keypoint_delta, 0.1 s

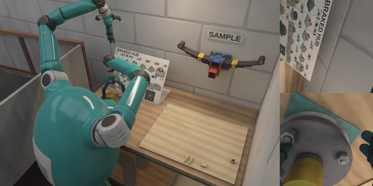R -197 893 1175, 1 100 0, 92 -1 39, 110, tips 0 -65 146, 12 62 147, -12 62 146. L -169 571 1396, 29 87 40, 26 -47 84, 126, tips 0 86 138, 12 -85 140, -12 -86 139. Base. Camera 1010, -2 61 79, 100 4 0

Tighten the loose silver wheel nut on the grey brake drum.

R497500506496500499504500502t500500500i500500500m500500500 L500500500t500500500i500501501m500500500
